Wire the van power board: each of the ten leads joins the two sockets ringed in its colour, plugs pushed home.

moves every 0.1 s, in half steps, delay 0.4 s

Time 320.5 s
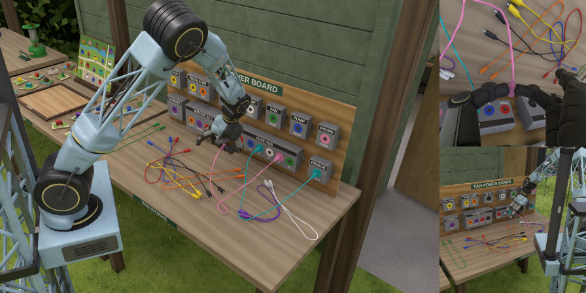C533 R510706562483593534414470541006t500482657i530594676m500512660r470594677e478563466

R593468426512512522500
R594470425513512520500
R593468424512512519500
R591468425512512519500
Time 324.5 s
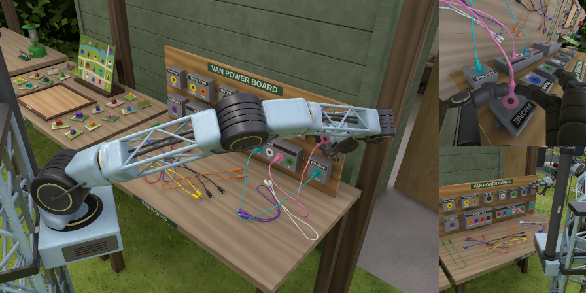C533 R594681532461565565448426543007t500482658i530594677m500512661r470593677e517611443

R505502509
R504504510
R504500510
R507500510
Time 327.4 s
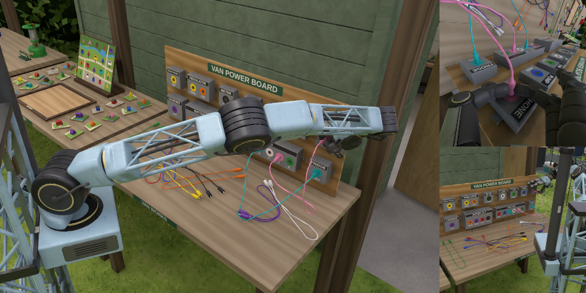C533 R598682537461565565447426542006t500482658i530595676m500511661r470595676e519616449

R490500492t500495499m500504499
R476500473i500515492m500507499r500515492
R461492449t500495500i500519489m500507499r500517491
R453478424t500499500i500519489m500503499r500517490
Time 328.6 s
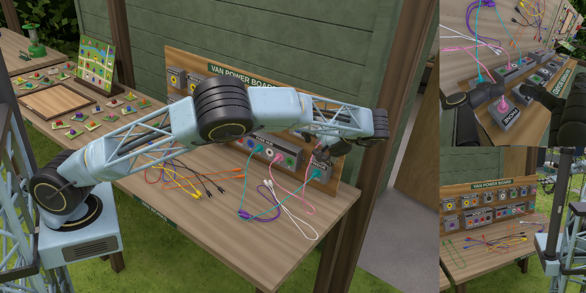C533 R579672513462566565446427542025t500474657i530622660m500523660r470621660e505593426

R384534538488476487500t500505500
R385534540488474487500t500503500m500496500e460450542
R385534540488476484500t500500499i500503497m500497499
R383534541489476483500t500507496i500501499m500487493r500501499
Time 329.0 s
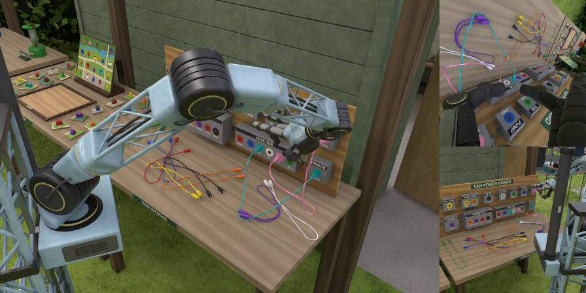C533 R554678520460573555436434539023t500476658i530621660m500522660r470622659e495579425

R383534541491476484500t500501500i500503497m500499500r500503497
R386534539491476484500t500503499i500503497m500495498r500503497
R385532540491476484500t500499502i500505496m500506504r500505496
R385532540491476481500
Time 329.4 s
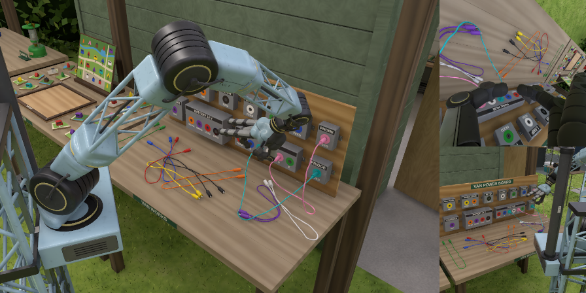C533 R529686528460582542422446532015t500479657i530621660m500517660r470621660e486568433

R386534539494478481500m500504502
R385534540494478481500
R386532539494478481500
R388532537495478483500
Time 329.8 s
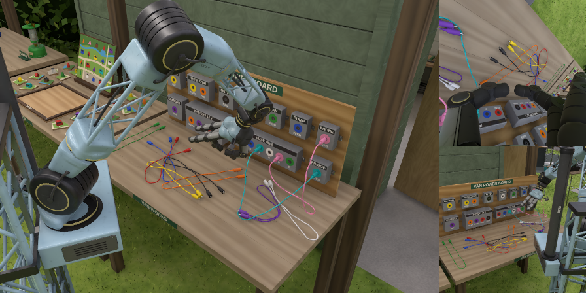C533 R505694537464589529412458520009t500482657i530622660m500514659r470622659e478560442

R389532536495478483500
R389534536497478481500e476494557
R386534539498478480500e493504549
R386534539499478482500e499510555
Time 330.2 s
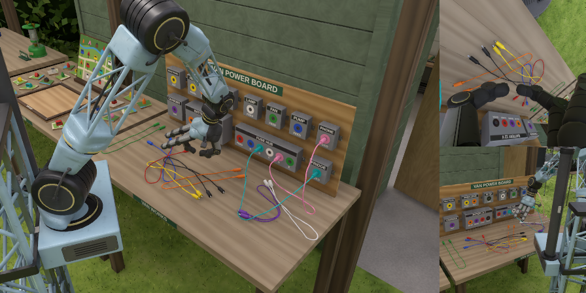C533 R481701545473594520404471506012t500481658i530625657m500517660r470625657e469554454

R388534537499480484500e494512568
R392538536499484487500e494518576
R401544534501486489500e498524581
R416558530502490493500e506536589
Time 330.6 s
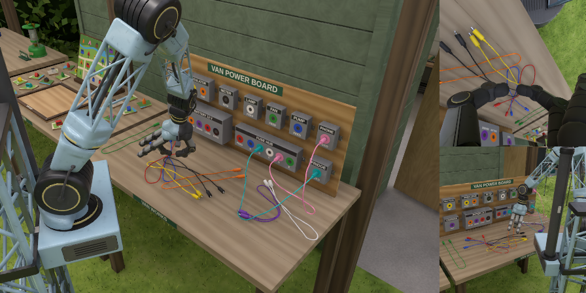C533 R457709553484598514402485491012t500481658i530625657m500517660r470625657e464552467

R432570524502494496500e507544594
R457574515e497540589
R474568507e485532579
R489554502e483522559
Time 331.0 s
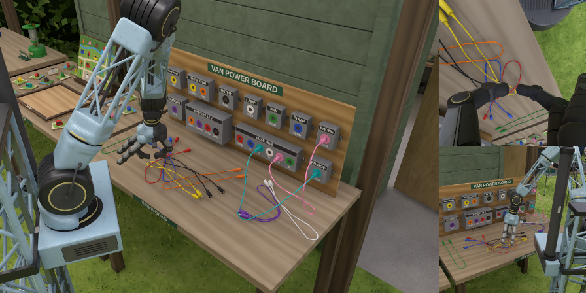C533 R435718561492599513402494479012t500481658i530625657m500517660r470625657e462556483

R497538500e485516540
R503518500e491508519
Re494502505
R500500500
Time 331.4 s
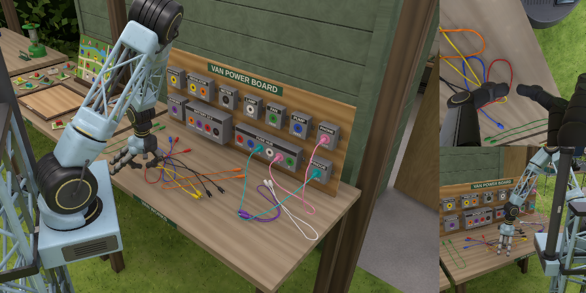C533 R426733564492599513403495478012t500481658i530625657m500517660r470625657e462564502

hold
R500502500
R500510503499496499500
R500520506499490499500
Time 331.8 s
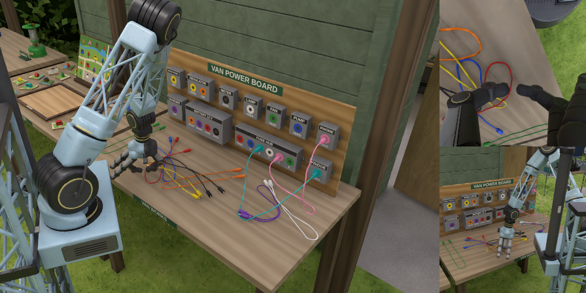C533 R426737564492599513403495478012t500481658i530625657m500517660r470625657e460566507

R498530507500488500500
R500534506500490500500
R500532503501494499500e496520531
R500526503e493514525
